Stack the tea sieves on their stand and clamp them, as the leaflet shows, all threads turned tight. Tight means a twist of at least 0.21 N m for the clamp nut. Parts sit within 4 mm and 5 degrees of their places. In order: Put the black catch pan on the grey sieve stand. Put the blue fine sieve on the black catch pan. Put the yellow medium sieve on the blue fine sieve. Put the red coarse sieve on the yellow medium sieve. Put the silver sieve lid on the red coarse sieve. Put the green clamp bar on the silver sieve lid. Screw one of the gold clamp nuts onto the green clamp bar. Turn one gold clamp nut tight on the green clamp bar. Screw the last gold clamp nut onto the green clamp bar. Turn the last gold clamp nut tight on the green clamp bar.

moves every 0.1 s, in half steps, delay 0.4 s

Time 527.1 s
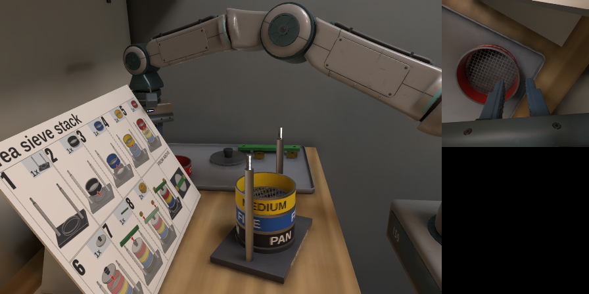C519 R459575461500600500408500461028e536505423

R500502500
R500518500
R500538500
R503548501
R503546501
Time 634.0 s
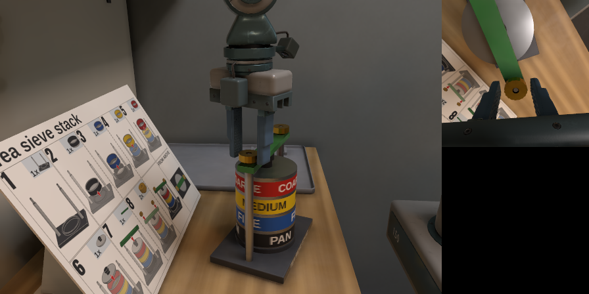C519 R514545375500600500575500433040e593449375

R500498500500392500500
R500500500500392500500
R500500500500392500500
R500500500500392500500
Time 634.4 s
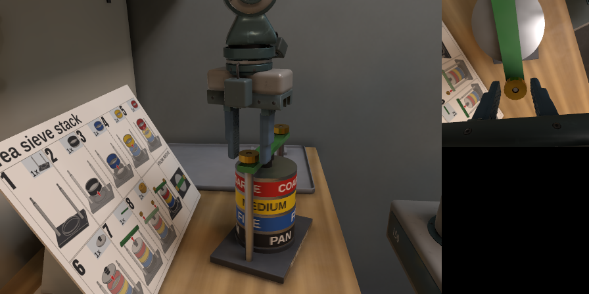C519 R514545374500600500595500468040e593449375

R501500502500392500500
R501500502500392500500
R500500500498392501500
R500500500498392501500
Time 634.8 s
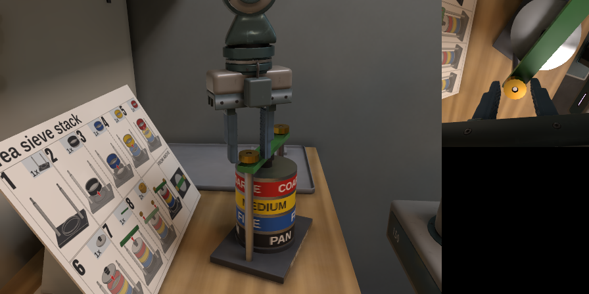C519 R514545374500600500590500544040e593449375

R500500500501392502500
R500500500501392502500
R500498500500392500500
R500498500500392500500
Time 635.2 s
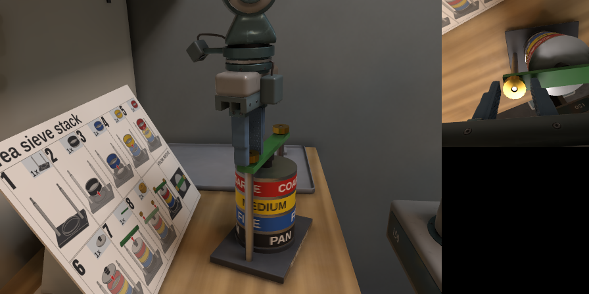C519 R514545374500600499532501595040e593449376

R500500500500392500500
R500500500501392502500
R500500500501392502500
R500500500500392500500
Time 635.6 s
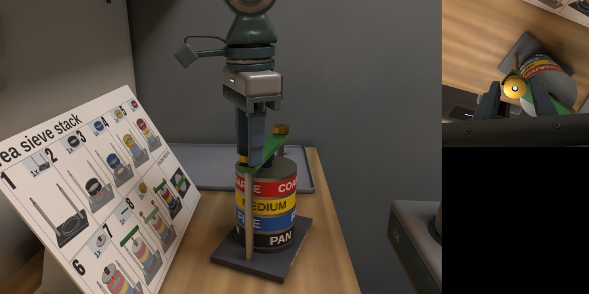C519 R514545374500600500456500590040e593449376

R500500500500392500500
R500500500500392500500
R503500501500392500500
R500500500498392501500
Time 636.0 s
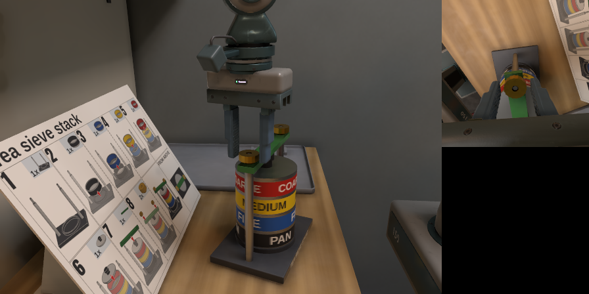C519 R514545374500600500405500532040e593449376

R500500500498398501500
R500498500500434500500
hold
hold
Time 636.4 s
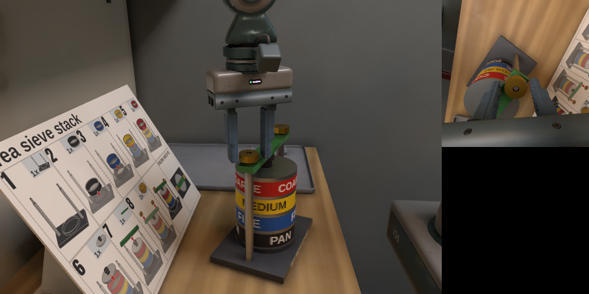C519 R514545374500600500410500456040e593449376

R500500500500500500460
hold
hold
R501500502
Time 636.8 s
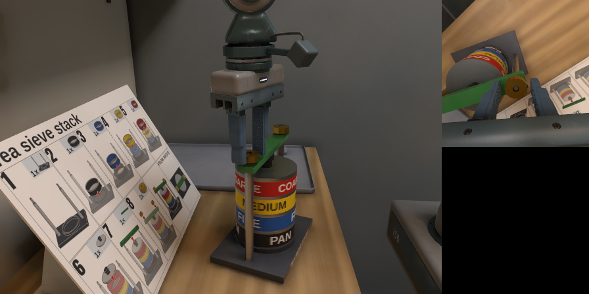C519 R514545374500600500434500425040e593449376

R501500502500508500500
R501500502500544500500
R501500502500584500500
R501502502500604500500
